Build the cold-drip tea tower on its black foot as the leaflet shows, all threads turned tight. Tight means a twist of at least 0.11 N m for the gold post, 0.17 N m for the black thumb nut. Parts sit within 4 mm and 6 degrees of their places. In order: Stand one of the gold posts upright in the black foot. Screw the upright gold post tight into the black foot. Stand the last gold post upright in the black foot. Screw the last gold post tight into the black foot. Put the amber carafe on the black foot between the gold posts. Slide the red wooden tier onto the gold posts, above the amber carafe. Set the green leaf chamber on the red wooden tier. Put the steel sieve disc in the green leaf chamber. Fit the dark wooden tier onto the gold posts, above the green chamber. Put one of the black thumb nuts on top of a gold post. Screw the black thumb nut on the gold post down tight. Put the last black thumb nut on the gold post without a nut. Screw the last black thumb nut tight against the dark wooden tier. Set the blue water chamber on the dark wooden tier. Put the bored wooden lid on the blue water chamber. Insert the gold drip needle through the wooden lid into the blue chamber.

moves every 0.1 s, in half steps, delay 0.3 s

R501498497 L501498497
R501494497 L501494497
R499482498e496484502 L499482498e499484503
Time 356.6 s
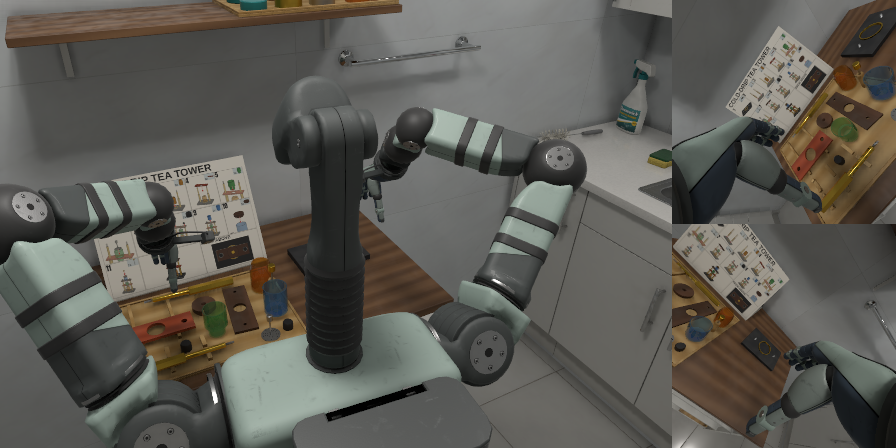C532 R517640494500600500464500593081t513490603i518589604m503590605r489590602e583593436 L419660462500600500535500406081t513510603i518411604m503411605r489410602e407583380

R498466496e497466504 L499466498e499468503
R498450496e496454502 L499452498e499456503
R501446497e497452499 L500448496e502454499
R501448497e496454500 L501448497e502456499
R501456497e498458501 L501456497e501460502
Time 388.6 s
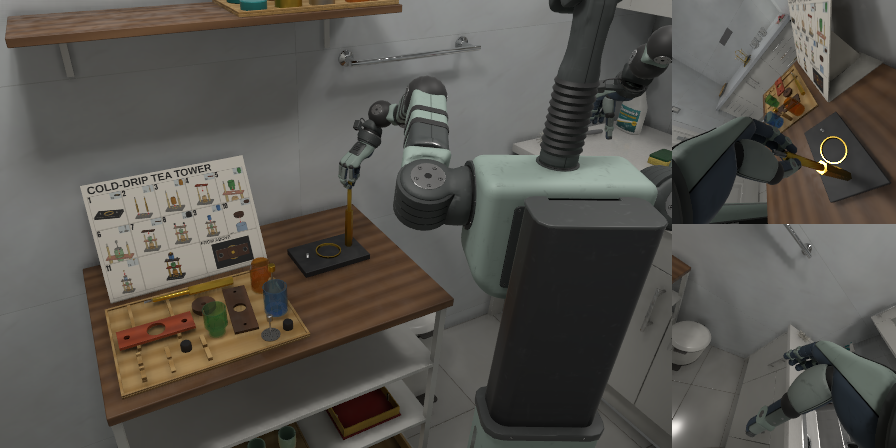C532 R652616545500600500501500600081t513490603i518589604m503590605r489590602e699569475 L509668574501600500578500562005t514470604i520452605m505453604r492466553e546592529

L496498497500612500500t498487495i499508497r500500498
L496498497500612500500t498486495m500506498r500500498
L495498498500612500500r500499498
L495498498499612498500
L496498497499612498500t498488496i498507498m500505498r500499499
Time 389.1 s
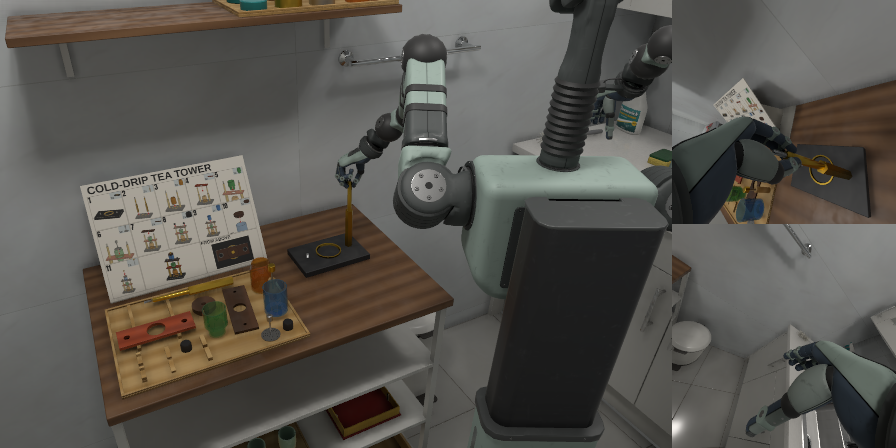C532 R652616544500600500501500600081t513490603i518589604m503590605r489590602e699569475 L510669573500600499589500455004t514468604i520452605m505452604r492466550e539568515

L497498499500612500500t498486495m500506497r500499499
L497498499498612501500r500499499
L497498499498614501500t498487494e403532484
L500498500500616500500t497488495m500505497
L500498500499614498500t497489496i499506498m500505498
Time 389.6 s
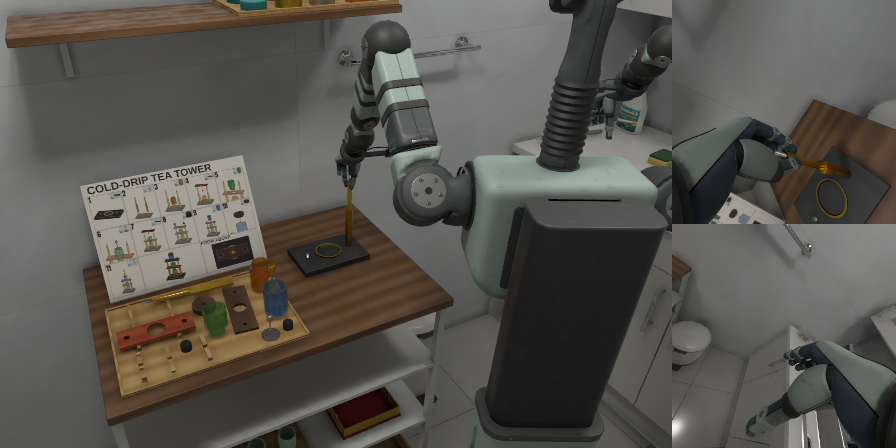C532 R652616544500600500501500600081t513490603i518589604m503590605r489590602e699569475 L510669574501600500510499400004t514469604i520452605m505452605r492464548e515565507

L502498499498618501500
L502498499498616501500t498487495
L504498498497616499500
L504498498497616499500
L504498498497618499500t498488495i499504498m500504498
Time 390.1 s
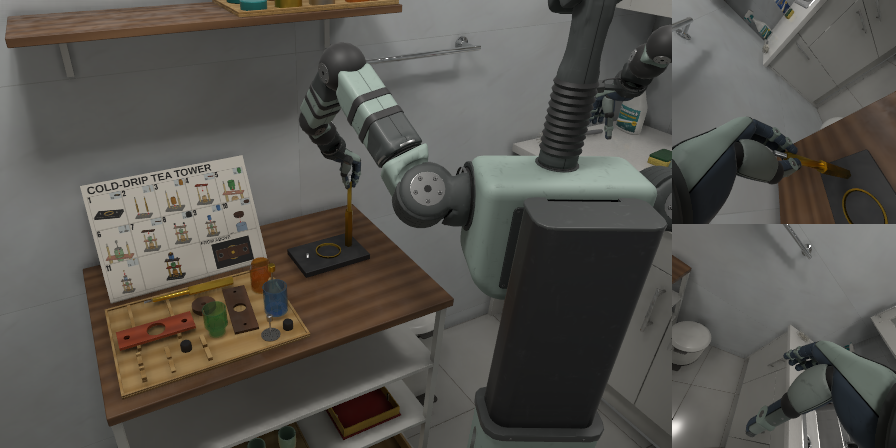C532 R651616544500600500501500600081t513490603i518589604m503590605r489590602e699569475 L509668574500600500420500440004t513469604i520453605m505452605r492464547e501579511

L503498496500616500500e498618541
L501498497500612500500t498489496m500503499
L503498496498614501500t498488495i498506498m500505497e554578545
L504500494498614501500t498487495i498507498m500506497e566544543
L504498496498614501500m500507497e574512537
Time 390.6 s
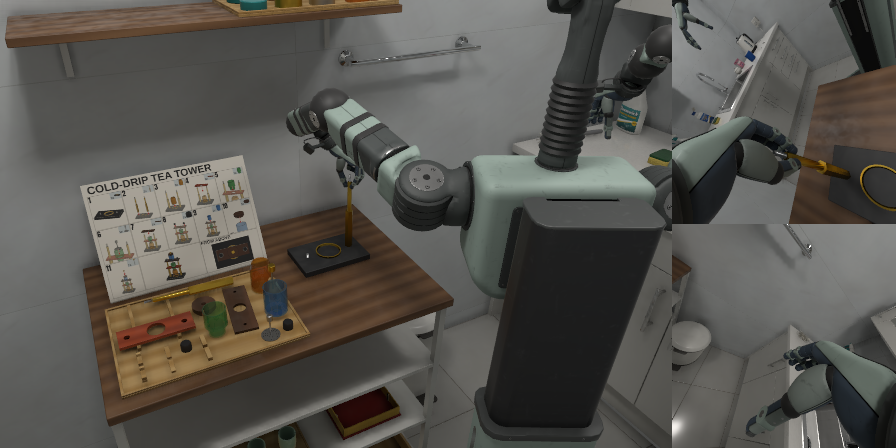C532 R651616545500600500501500600081t513490603i518589604m503590605r489590602e699569475 L508668574500600501407500537004t513469604i520453605m505452605r492464547e499605522

L504498496498616501500t499486495e572492529
L502498495500616500500e568484524
L502498495499612498500e559478515
L502498495500608500500
L502498495500600500500t499487495i499505498m500505497e555490513
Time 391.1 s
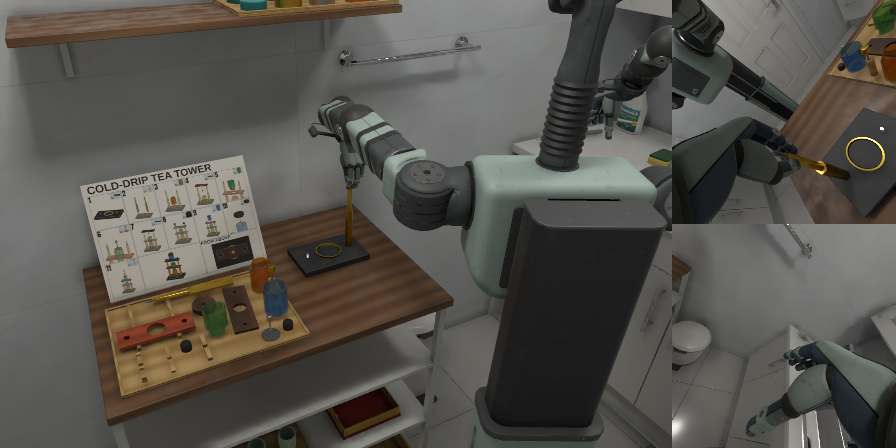C532 R652616545500600500501500600081t513490603i518589604m503590605r489590602e699569475 L508668574500600500483500599004t512469604i520453605m505452605r492464547e516608530

L501496493497572499500
L501496493497532499500t499488495
hold
Li499505498
Lt499488496m500504498
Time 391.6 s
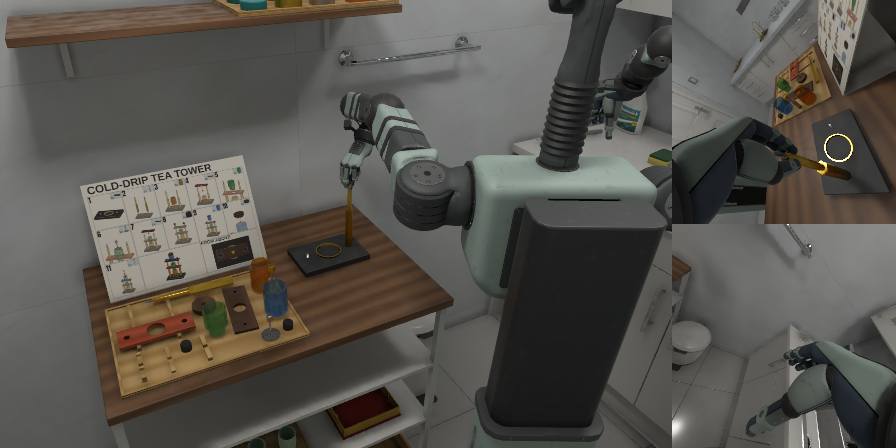C532 R652616545500600500501500600081t513490603i518589604m503590605r489590602e699570475 L508668574500600499560501580004t513469604i520453605m505452604r492464547e527605532

Lt499495498i500502499m500502499
L500498496502494499500t500499500i500499500m500499500e505496502
L500498496502490499500t500501500e502494499
L499496494501488502500i500499500m500499500
L500498496500488500500t500501500i500499500m500499500
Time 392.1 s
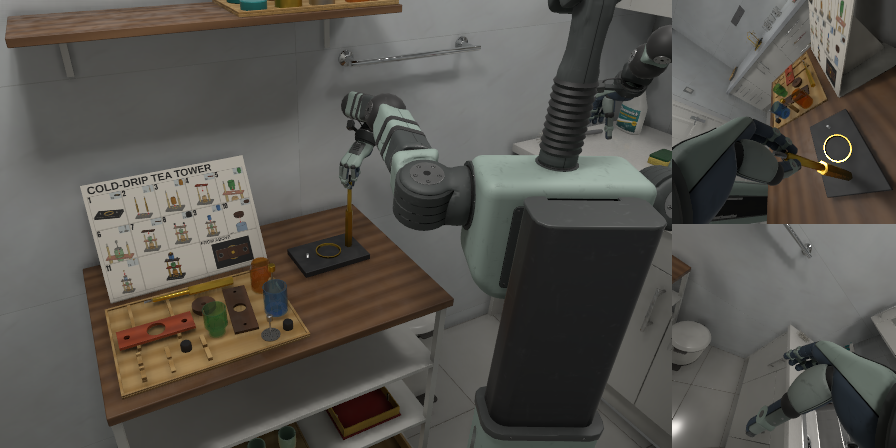C532 R652616545500600500501500600081t513490603i518589604m503590605r489590602e699570475 L508668574500600499559500580006t513470604i520453605m505452604r492464547e527605532

L500500496500488500500t500501500i500498500m500498500
L498500496502462499500t500505500i500493500m500495500r500501501
L498500496503424501500t500506499m500495500r500501504
L498498496503396501500t500504500m500496501r500502505
L500498496500386500500t500501500r500501505
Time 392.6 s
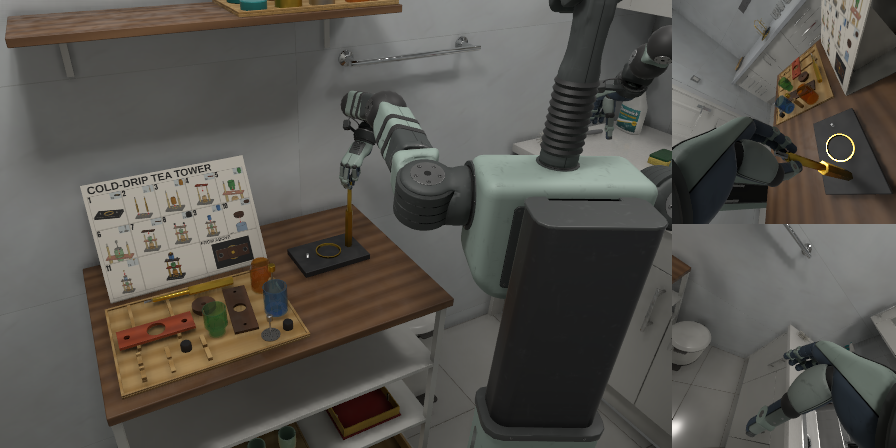C532 R652616545500600500501500600081t513490603i518589604m503590605r489590602e699569475 L508668574500600500545500589012t513474604i520449605m505449604r492464547e526603531

L498500496500388500500r500501504
L498500496501384502500m500499500r500500503
L498498496501386502500
L500498496501388502500
L500498496503386501500
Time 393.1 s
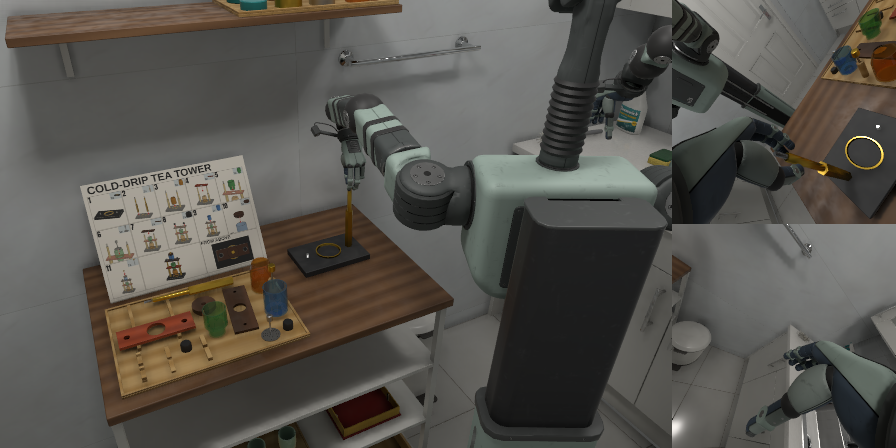C532 R652616545500600500501500600081t513490603i518589604m503590605r489590602e699569475 L508668574500600500452500587020t513477604i520445605m505445605r492466554e512603528

L501498497503384501500
L499498498503386501500
L499498498503388501500
L501498497503386501500e436476420
L501498497502386499500
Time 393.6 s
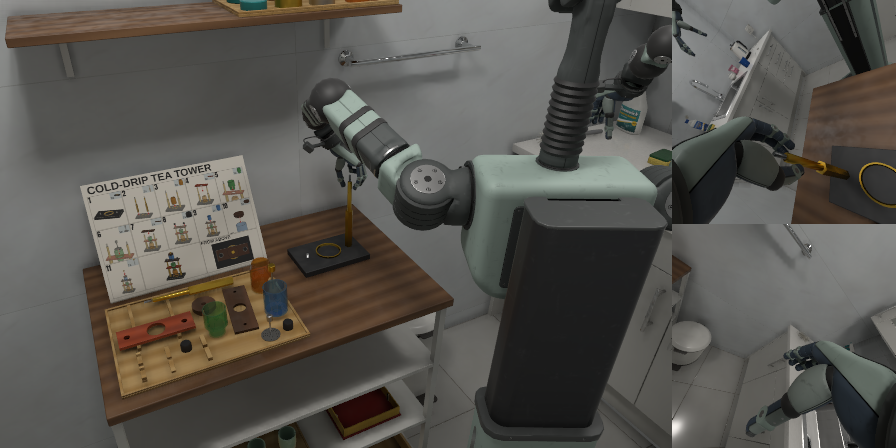C532 R652616544500600500501500600081t513490603i518589604m503590605r489590602e699569475 L509668574500600500400500505020t513477604i520444605m505444605r492466555e494590513

L501498497503388501500
L500498500501386502500
L500500500501388502500
L502500499503386501500e513482505
L502498499503388501500
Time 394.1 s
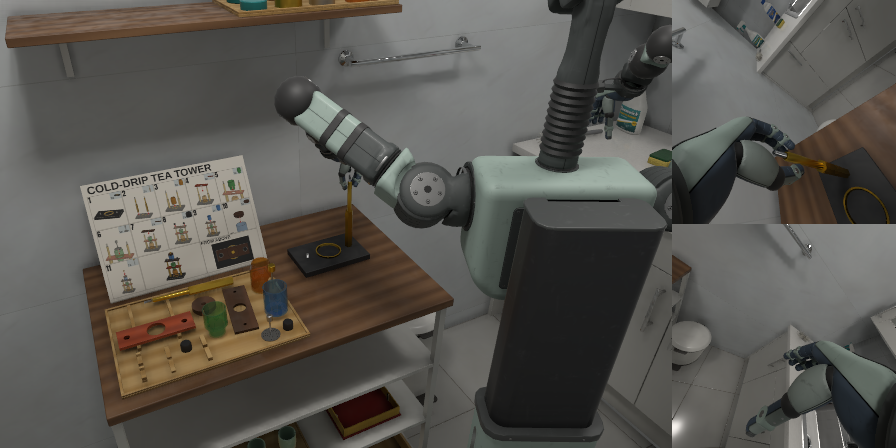C532 R651616544500600500501500600081t513490603i518589604m503590605r489590602e699570475 L509668574500600500435500424020t513477604i520444605m505444605r492466555e482586497

L500498500503392501500
L500498500503392501500
L502498499503390501500
L502498499503390501500
L502498499501390502500
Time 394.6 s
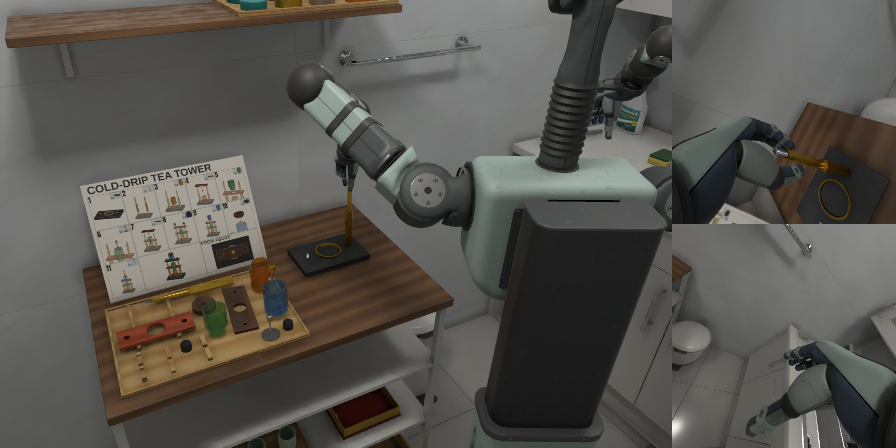C532 R652616544500600500501500600081t513490603i518589604m503590605r489590602e699570475 L509668574501600499537499407020t513477604i520444605m505444605r492466555e492578503

L501500497501386502500e619520573
L500500496503384501500e630522560
L498498496503384501500e635532551
L499496498503386501500e626554547
L500496500501392502500e605580540
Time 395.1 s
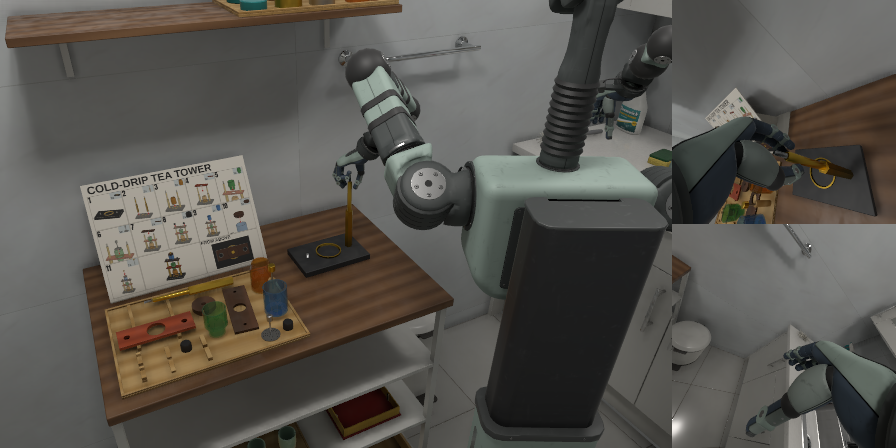C532 R652616545500600500501500600081t513490603i518589604m503590605r489590602e699569475 L509669573500600499598499482020t513477604i520444605m505444605r492466555e522579522

L501498497500406500500
L502500499502416499500e556602528
L503502501504414498500e529588519
L501498497502406499500e495576516
L498496492500418500500
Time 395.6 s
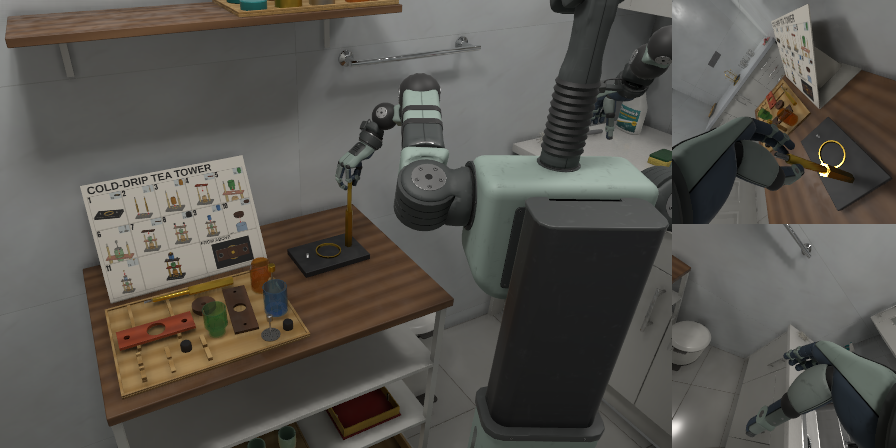C532 R652616545500600500501500600081t513490603i518589604m503590605r489590602e699569475 L509668574500600499579501562020t513477604i520444605m505444605r492466555e543594530

L496496491499456498500
L497496495499488498500
hold
hold
hold
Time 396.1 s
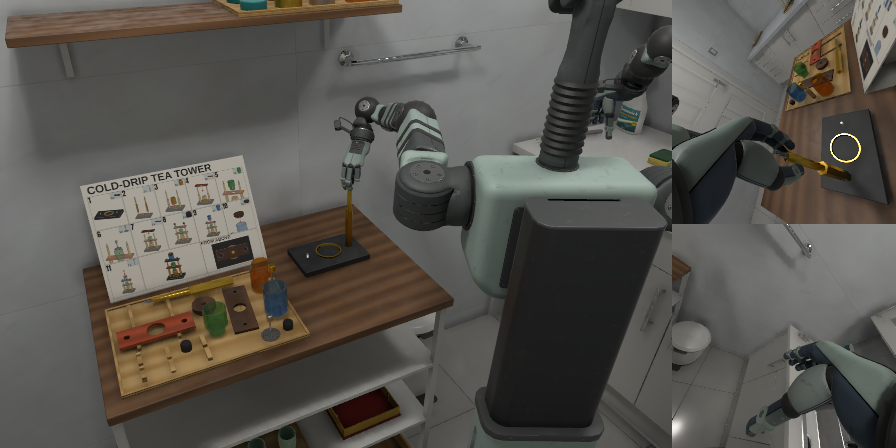C532 R652616545500600500501500600081t513490603i518589604m503590605r489590602e699570475 L508668574500600500530500595020t513477604i520444605m505444605r492466555e543610533

L498500496502504499500t500497500i500503500m500503500
L499502494502506499500t500496500i500504500m500505500
L499502494500510500500t500496500i500504500m500505500
L500500496500510500500t500496500i500504500m500505500
L499498498500510500500i500504500m500504500
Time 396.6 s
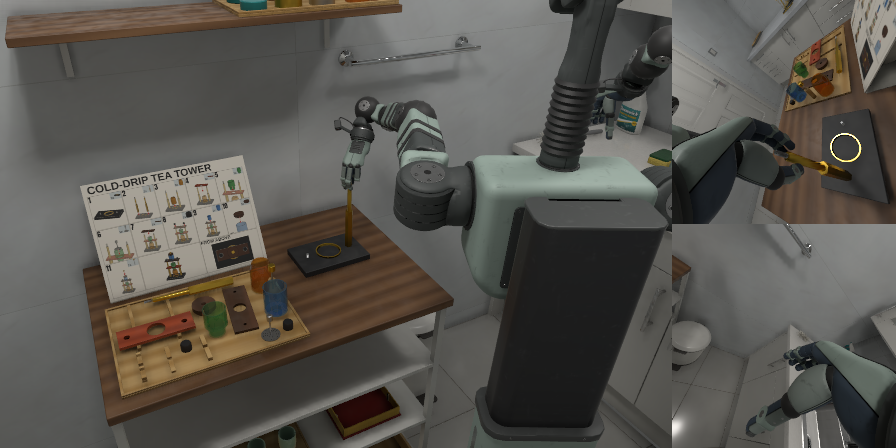C532 R652616545500600500501500600081t513490603i518589604m503590605r489590602e699570475 L509668574500600500532500595016t513475604i520447605m505447605r492466555e544609533

L498498496500516500500t499496500i500504500
L498500496500548500500t500498499i499501499m500501499
L497500495500582500500t501492497i499503498m500504498r500500499e513420482
L496498493498604501500t502486495i499506498m499506497r500500497
L497498495500608500500t501485494i499506498m499506497
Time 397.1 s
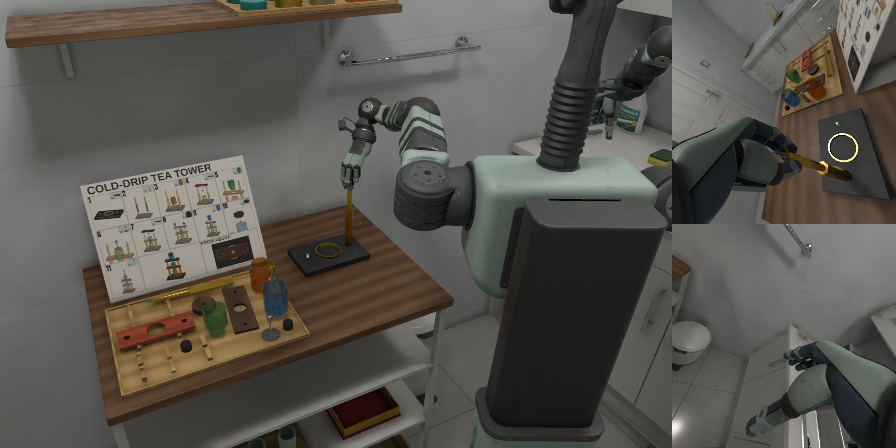C532 R652616545500600500501500600081t513490603i518589604m503590605r489590602e699570475 L509669574500600500550500587007t513471604i520452605m505452605r492466555e546605532

L496498497500610500500i499506498
L496498497500612500500t499486495i498507498m500504499r500500498
L496498497500614500500t498487495i498508497r500500498
L496498497500612500500r500500498
L496500497499614498500t497486495i499509497m500504498r500500498
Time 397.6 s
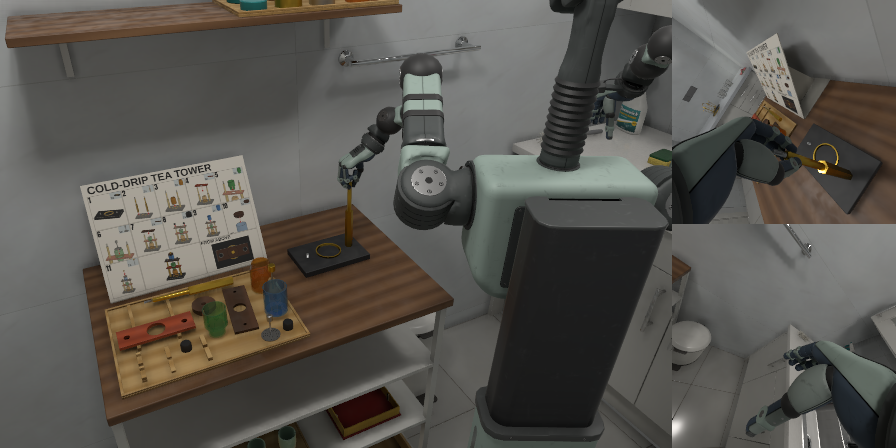C532 R652616544500600500501500600081t513490603i518589604m503590605r489590602e699569475 L509669573500600499600500508003t515469603i520452605m505455604r492466552e541578523

L496500497499612498500
L496500497500612500500r500499498
L497498499500612500500t496491497i498506498m500503499
L497498499498612501500
L499498498497614499500t496492497m501502499r500499499
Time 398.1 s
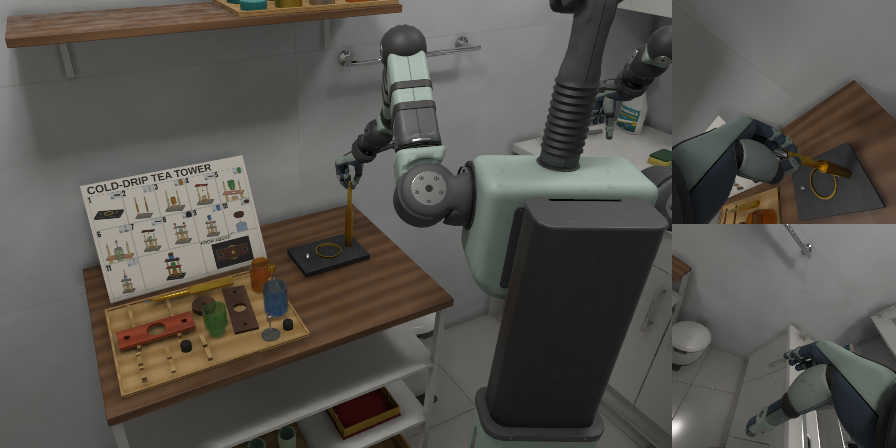C532 R652616544500600500501500600081t513490603i518589604m503590605r489590602e699569475 L510669573500600499559499419003t515468604i521452605m505455604r492466549e527565511

L499498498499614498500
L502498499499618498500t496490496m500503498r500499499
L504498498500618500500
L504498498500618500500t499490496i498508497m500503499
L504498498500614500500t500489496i498509497m500504499
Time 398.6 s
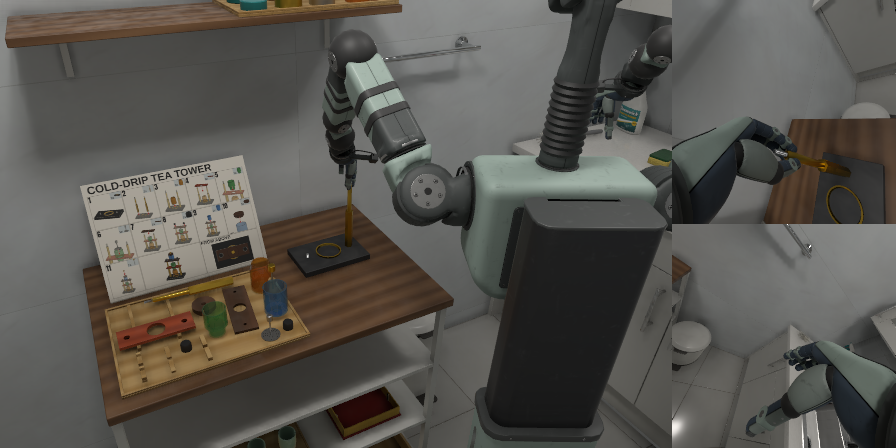C532 R652616545500600500501500600081t513490603i518589604m503590605r489590602e699569475 L509669574501600499473500404003t513469604i520451605m505454604r492464547e507567505

L505498497499614498500t500488495m500504498
L506498495497616499500t500487495i498509496m500504498
L506498495497618499500i499508497
L504498494497614499500t500487496
L501498493500612500500
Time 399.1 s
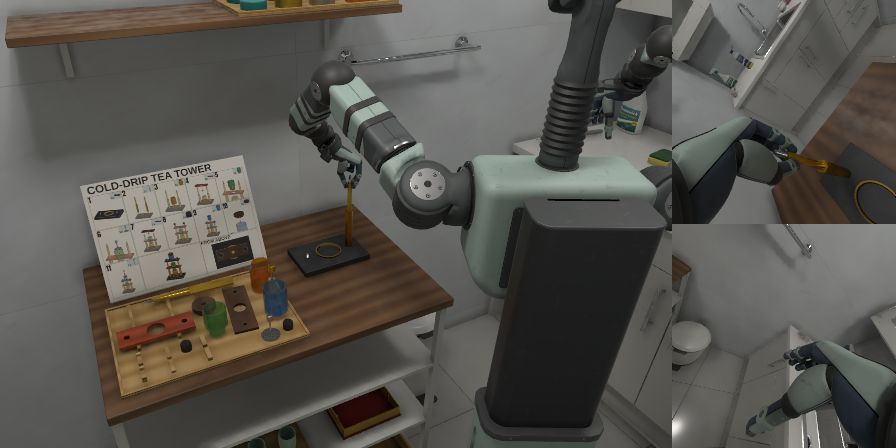C532 R651616545500600500501500600081t513490603i518589604m503590605r489590602e699569475 L509668574500600500401501485003t511469604i520452605m504455604r492464547e498588515

L501500493500610500500e544582543
L503500492498612501500t501489496m500503499e563550542
L503500492496612502500t501491497i498506498e572524538
L503500492496614502500t501492497m501502500e573496531
L501500493498614501500i498505498m501501500e567480523
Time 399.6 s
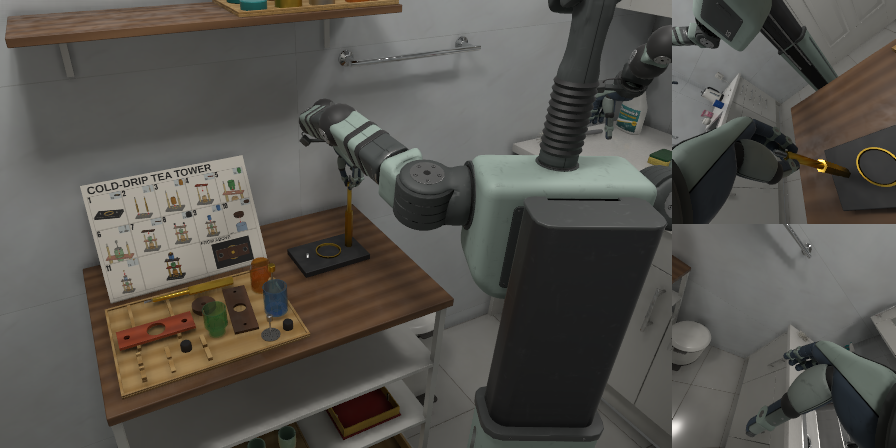C532 R652616545500600500501500600081t513490603i518589604m503590605r489590602e699569475 L508668575500600501427499569003t511469604i521452605m505455604r492464547e502608524

L499498494498614501500t500492497m501499500e565476519
L497498495498612501500t500492498
L497498495498604501500t500491497e557488512
L499498494497578499500t501489496i499507497m500502499
L499498494497538499500t501488496
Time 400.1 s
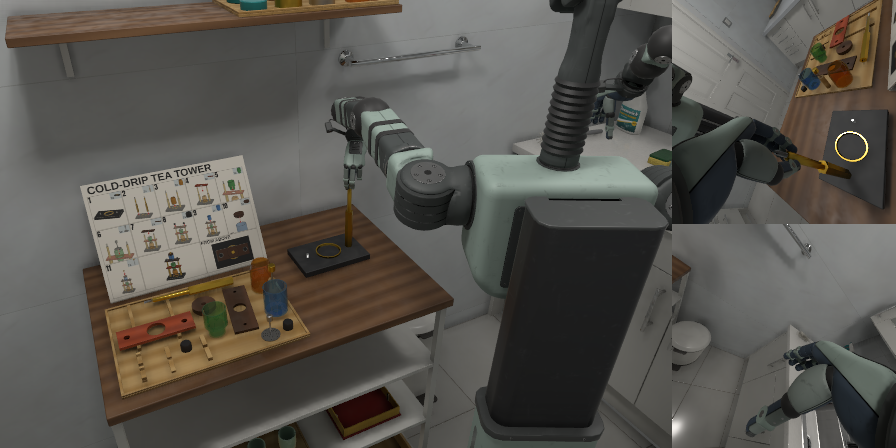C532 R652616545500600500501500600081t513490603i518589604m503590605r489590602e699569475 L508668574500600500530500596004t512470604i520452605m505455604r492464547e521606531

L497498495500510500500i498508497m500503499
Lt501487495
hold
hold
L500498496502494499500t500493498i499504499m500501500
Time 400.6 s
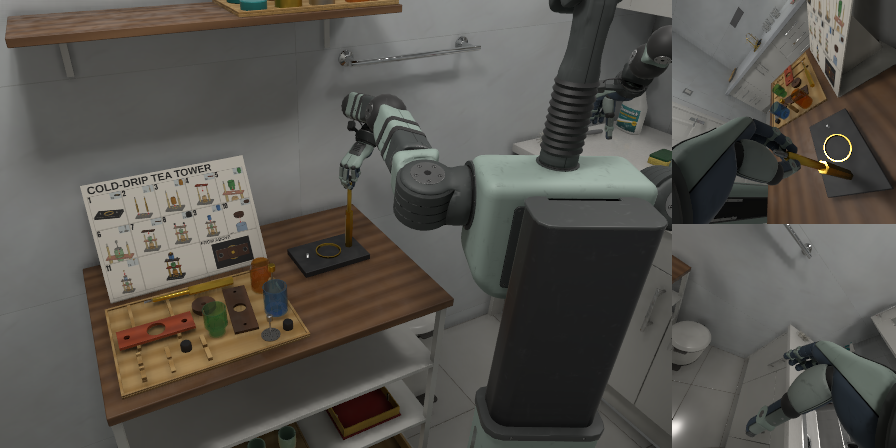C532 R652616545500600500501500600081t513490603i518589604m503590605r489590602e699569475 L508668574500600499561500579004t512470604i520452605m505455604r492464547e527606532

L498498496502490499500t500500501i500501500m500501500e502494499
L498498496500490500500t500501500i500500499m500499500
L500498496501490502500i500499500
L500500496501490502500t500500499i500499500m500498500
L498500496500482500500t500501500i500499500m500498500
L498500496502452499500t500505500i500495500m500494500
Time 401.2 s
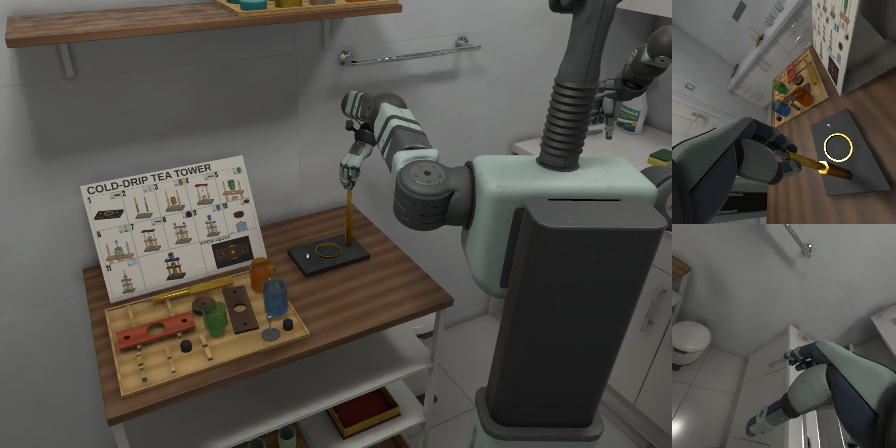C532 R652616544500600500501500600081t513490603i518589604m503590605r489590602e699570475 L508668574500600499557500582006t512472605i520451605m505454605r492464547e527604532

L498500496503418501500t501509500i500492500m500489500r500501504
L498498496503398501500t501511500i500489500m500487500r500502505
L498498496500390500500i500491500m500490500r500502506
L498498496500384500500t500504500r500501504
L500500496501386502500r500500503
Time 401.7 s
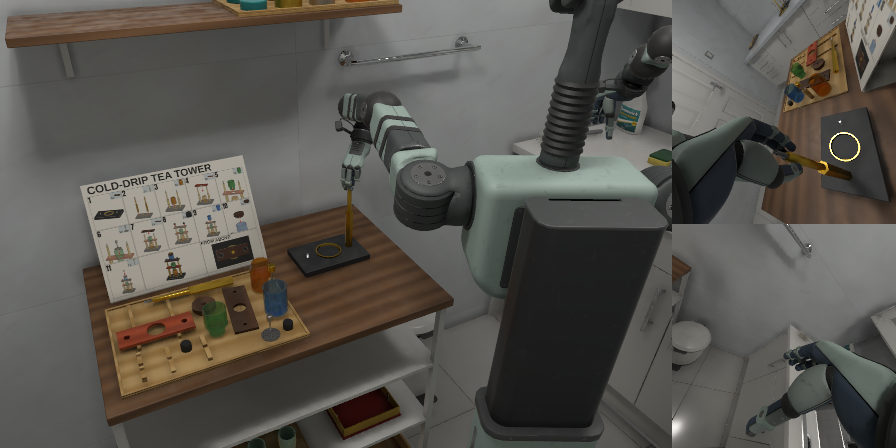C532 R652616545500600500501500600081t513490603i518589604m503590605r489590602e699570475 L509668574500600500518500598021t512478604i520445605m505446605r492465549e520604530

L500498496501384502500r500500502
L500498496503386501500
L498498496503386501500
L499498498501386502500
L499498498500388500500
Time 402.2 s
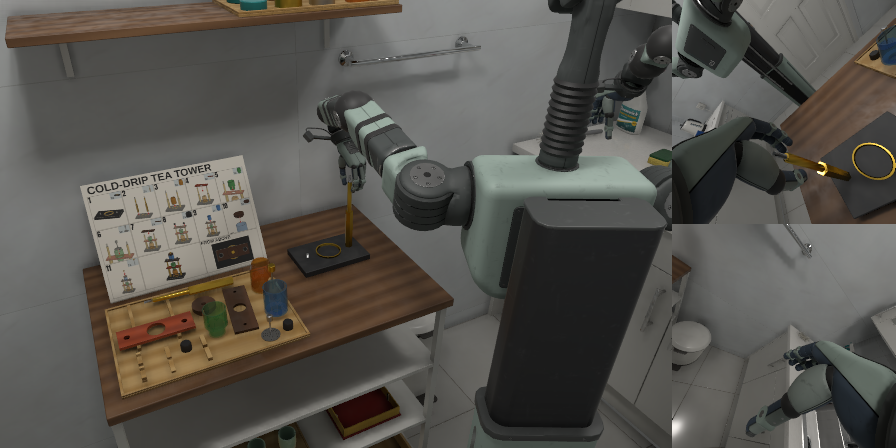C532 R652616545500600500501500600081t513490603i518589604m503590605r489590602e699570475 L509668574500600499425501566034t513484604i520437605m505438605r492466555e504598523

L499498498503388501500
L501498497503384501500e435474418
L501498497503386501500
L501498497503386501500
L499500498501386502500
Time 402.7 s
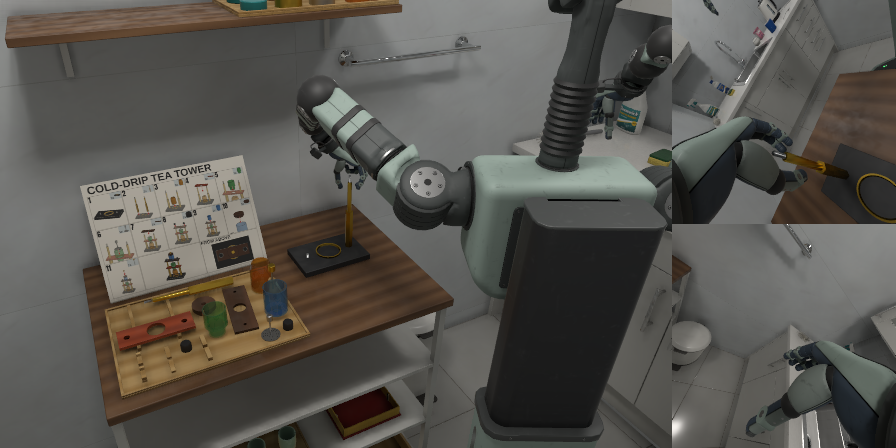C532 R652616545500600500501500600081t513490603i518589604m503590605r489590602e699569475 L509668574500600500404500471034t513484604i520437605m505438605r492466555e486587504

L500500500501386502500
L502498499504386503500
L502498499504388503500e544472539
L502498499503390501500
L501498502503390501500
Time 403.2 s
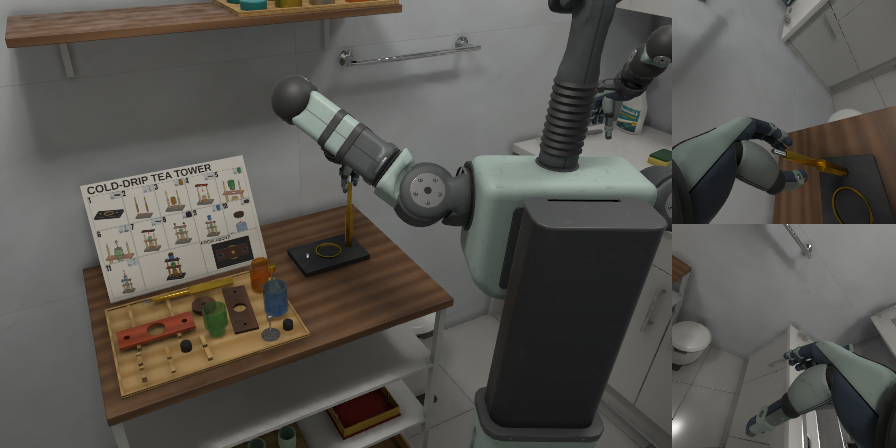C532 R651616544500600500501500600081t513490603i518589604m503590605r489590602e699569475 L509669573501600499465499406034t513484604i520437605m505438605r492466555e481584494

L501498502503392501500
L502498499503390501500
L501500497503388501500
L500500496514400497500e596512555
L501502493532424497500
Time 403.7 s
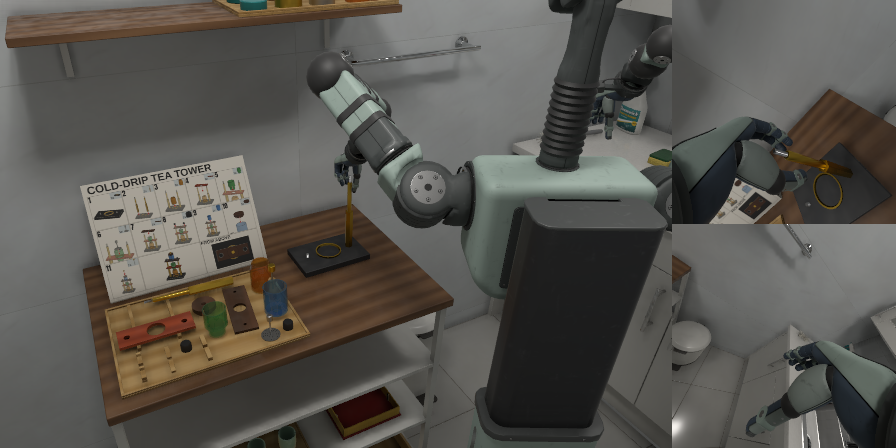C532 R652616545500600500501500600081t513490603i518589604m503590605r489590602e699569475 L509669574500600499566499425034t513484604i520437605m505438605r492466555e505577513

L500504491544440498500e546502517
L500510491548444498500e542508517
L501518493548446498500e542518522
L502530495544450498500e545530527
L503544496538458499500e542542530
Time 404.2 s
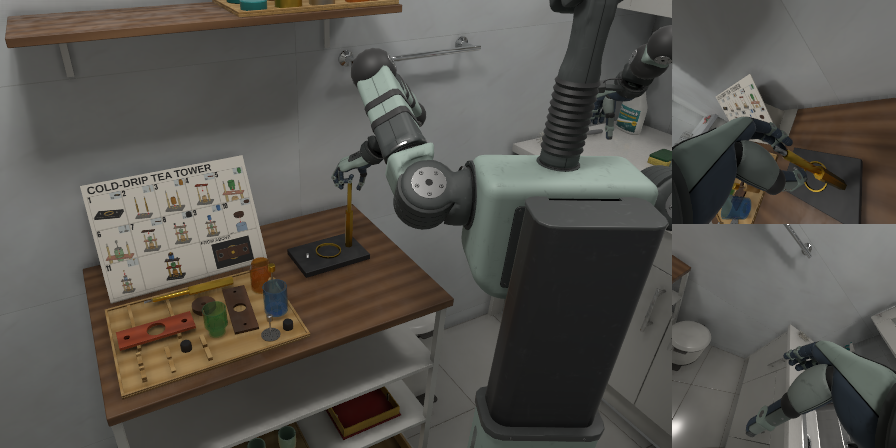C532 R652616544500600500501500600081t513490603i518589604m503590605r489590602e699569475 L509670573498598521599504491034t513484604i520437605m505438605r492466555e522579521

L503556496529466499500
L503564496520478499500
L501566497
L499556498
L499542498
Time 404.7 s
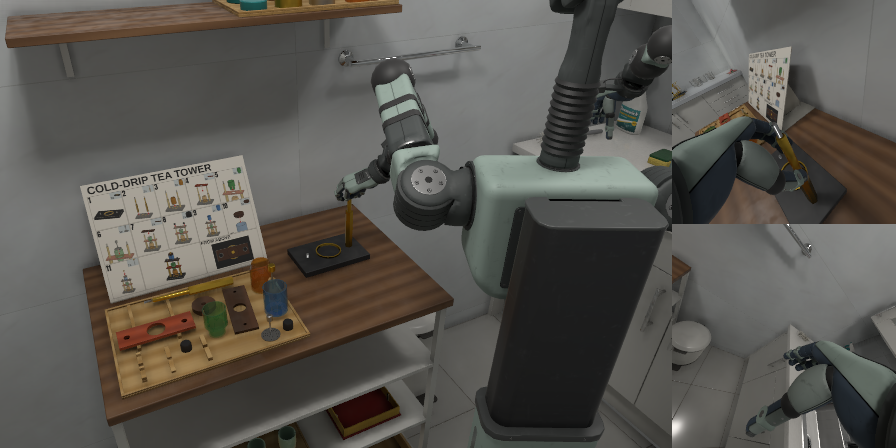C532 R652616545500600500501500600081t513490603i518589604m503590605r489590602e699569475 L510680574484586548595501530034t513484604i520437605m505438605r492466555e530590528

L499526498
hold
hold
hold
hold
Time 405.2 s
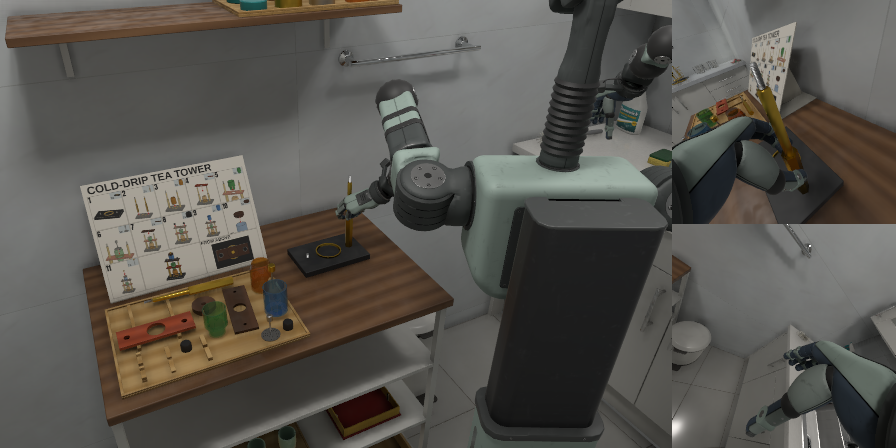C532 R652616545500600500501500600081t513490603i518589604m503590605r489590602e699569475 L510692574483585550595500532034t513484604i520437605m505438605r492466555e532598531

hold
L496500493500502500500t500496500i500504500m500503500
L493500490500506500500t500493500i500507500m500506500
L493500490500508500500t500490500i500510500m500509500
L495498494500508500500t500489500i500511500m500511500
L497498499502510499500t501492498i499504499m500503499
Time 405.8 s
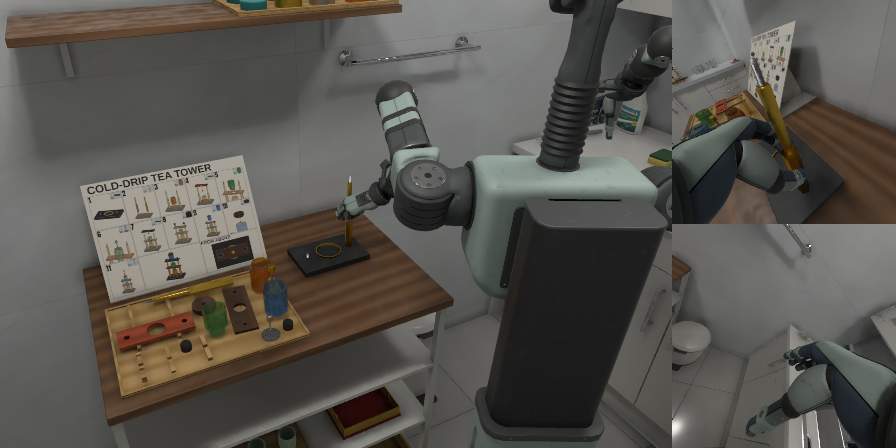C532 R652616545500600500501500600081t513490603i518589604m503590605r489590602e699570475 L509692573484585550595500530028t513481604i520441605m505441605r492466555e531597531

L497498499500510500500t502481493i498508497m499506497r500500498
L497498499500510500500t504469484i497514493m499511493
L496498497500514500500t504467482i498517492m499513493r500500497
L494498496500534500500t505466482i498519492m500516492
L491498496500556500500r500500498
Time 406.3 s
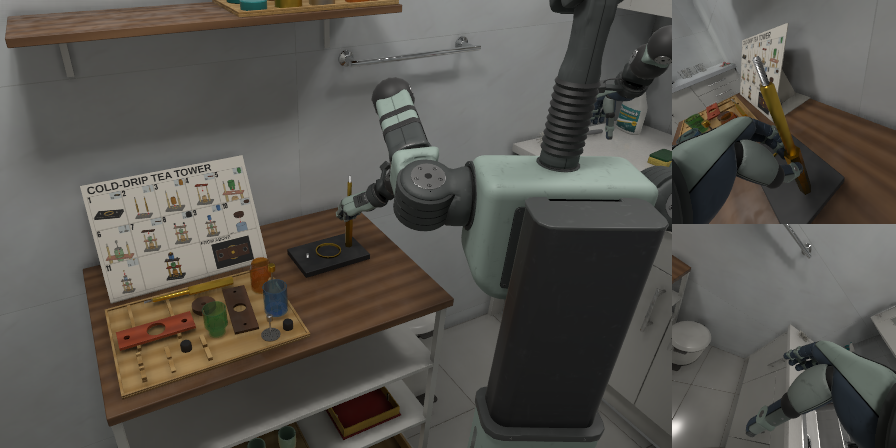C532 R652616545500600500501500600081t513490603i518589604m503590605r489590602e699570475 L509692573488585551597500523013t512474604i519447605m505448604r492466554e530596530

L490498498500570500500i496518493r500500498
L489498501500574500500t507469483m495518490r500500498
L491498500500570500500
L491500500500566500500t508469484r500499498
L491500500500566500500
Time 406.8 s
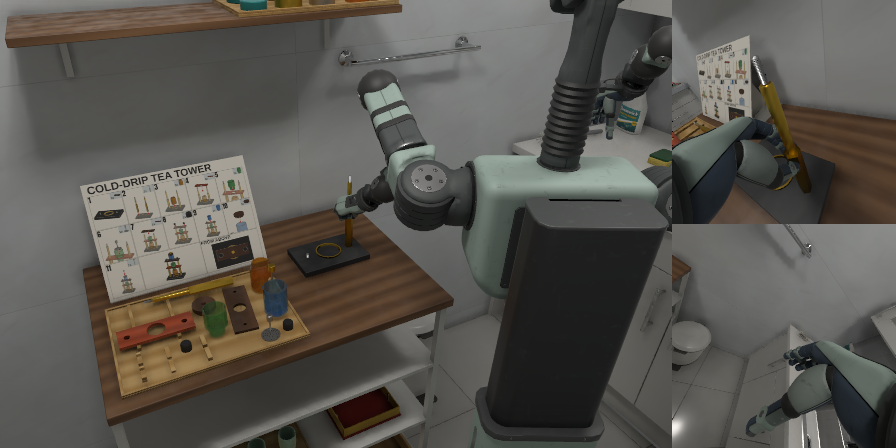C532 R652616544500600500501500600081t513490603i518589604m503590605r489590602e699570475 L509692573514585551597500474012t511472603i521448605m508447605r492466550e517589525

L494500501500568500500t506467482m500516492r500499498
L495498503497570499500t503466482m501514493e445510471
L496498504497572499500
L498496505499576498500t501467483m501512494r500499499
L500496504501576497500
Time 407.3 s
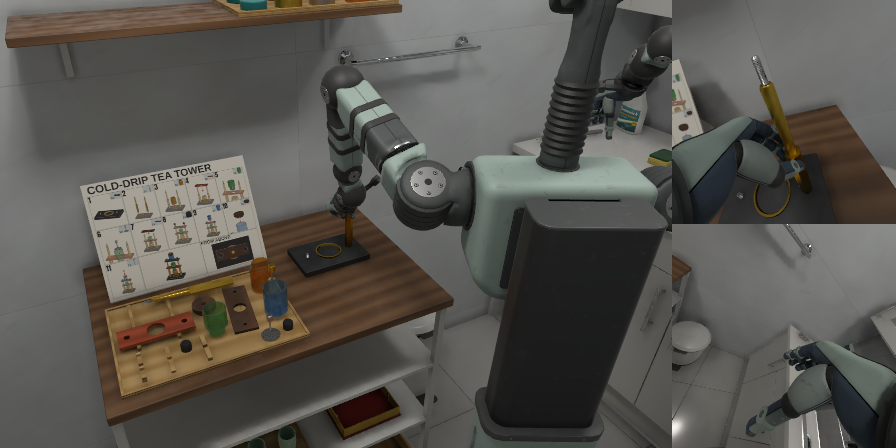C532 R652616544500600500501500600081t513490603i518589604m503590605r489590602e699569475 L508692573540585534566499425012t516474604i520448605m503450604r492465548e500586516

L504494503501556497500t498467483i497516493
L504494498500528500500t496467484m499509496
L504494496t494467484m500508497
Lt494465481i500517493
L504496496499502498500t496465482i500518493m500509496
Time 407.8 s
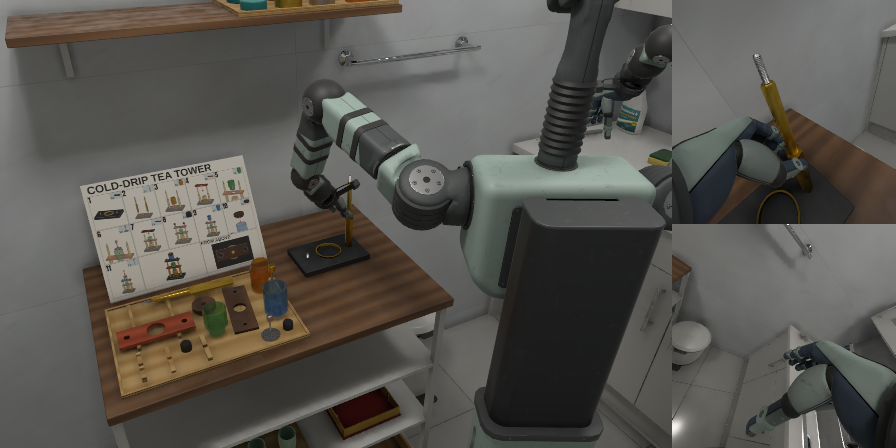C532 R651616545500600500501500600081t513490603i518589604m503590605r489590602e699569475 L508692574552585512522500402013t520475604i518448605m504452602r492464547e494592514

L504494496t496482494i500509497m500505498
Lt500501500i498500500m500501500
Li497500500m501500500
L501492497t501501500i498500500
L490494494t500501499i499500499m500500499
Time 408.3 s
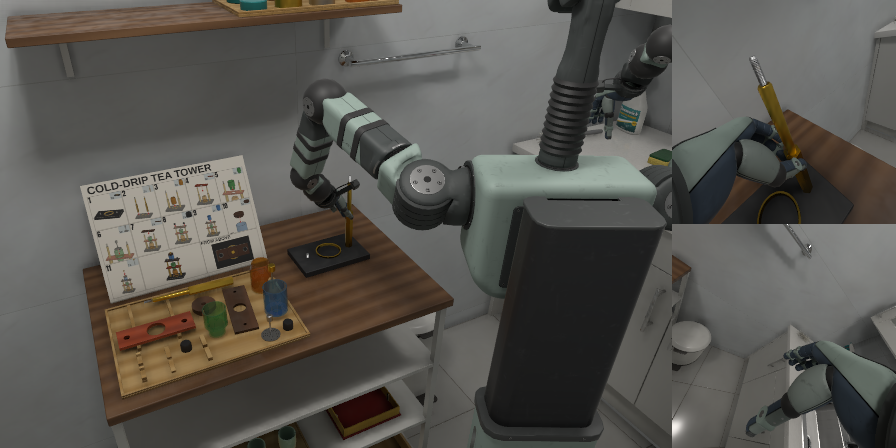C532 R652616545500600500501500600081t513490603i518589604m503590605r489590602e699569475 L508692574551585511520501402013t519475605i519447605m503451603r492464547e494592514

L476494492t500502500i500500499m500499499
L449496483498498501500t499506499i500496499m500495500r500500501
L420494473496496506500t496507500i501493500m500492501r500501504
L398498461494494510500t495505500i502494501m501493502r500502505
L386502454492492515500t495501501i502498501m501495502r500502506
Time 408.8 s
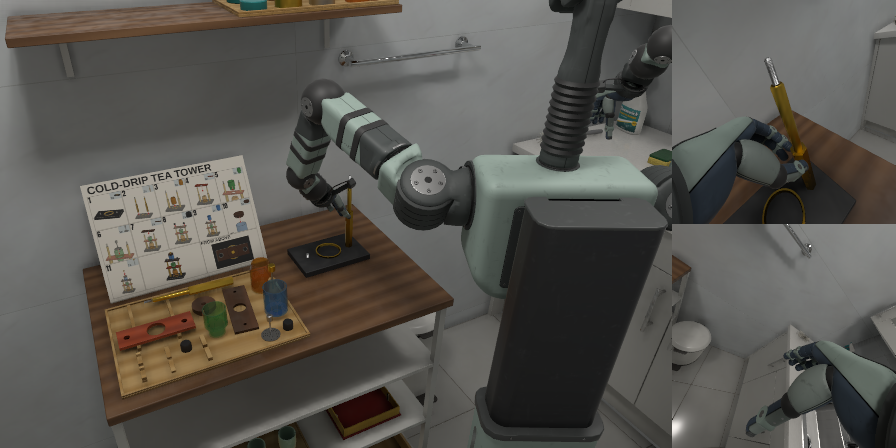C532 R652616544500600500501500600081t513490603i518589604m503590605r489590602e699569475 L503691572552585510520500402020t520478604i517444604m504448603r492464547e492592512

L384506446490492516500
L386506441488492517500t498499500i501501500m501498501r500500503
L387508438488492517500
L387510438488490517500
L390512436490490516500t499500500r500500501
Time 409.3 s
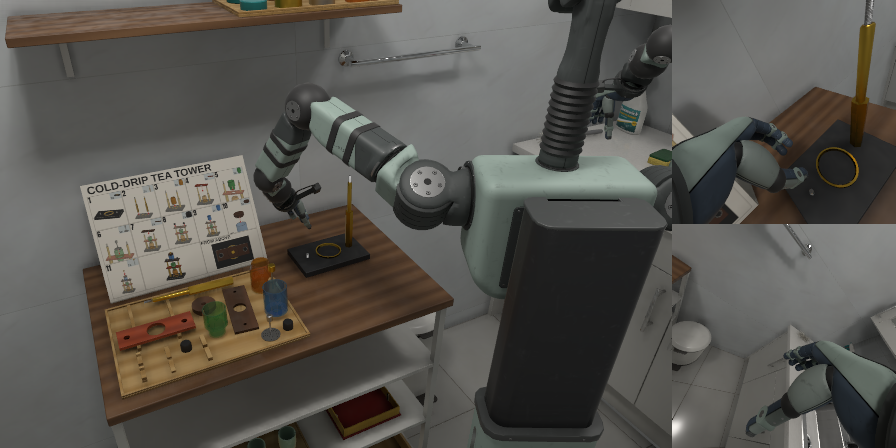C532 R652616544500600500501500600081t513490603i518589604m503590605r489590602e699569475 L474692560541591506527495404030t514482605i519439605m505440605r492466554e485592505

L388512433488492517500
L390512432488492517500
L391512434487492515500
L391514434487492515500
L391516434487492515500
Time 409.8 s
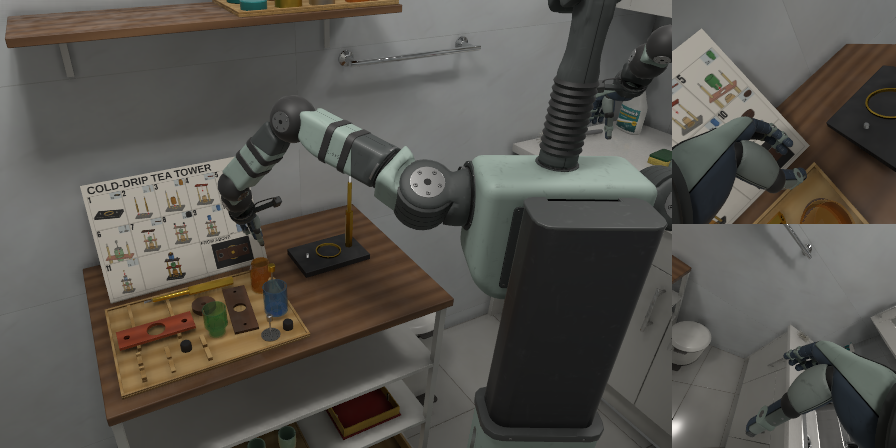C532 R651616544500600500501500600081t513490603i518589604m503590605r489590602e699569475 L444696544527596499535490407030t513482605i520439605m506440605r492466556e477597498

L399522436489492514500
L412530445490492512500
L438536461493494508500
L470538479
L496526496499500503500
